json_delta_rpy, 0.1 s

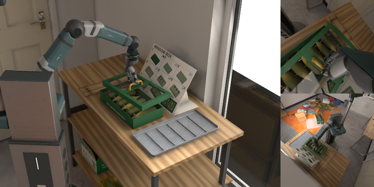R 293 -486 1021, -45 -40 -80, 59 54 -60, 8, tips 15 34 124, 23 56 125, 7 56 125. Base. Camera -1685 -633 2199, 84 5 -54, 6 -100 0

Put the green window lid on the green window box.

{"arm": {"position": {"x": -2.1, "y": -2.1, "z": -1.3}, "rotation": {"roll": 0.1, "pitch": 0.0, "yaw": -0.5}, "grip": 0.00}}
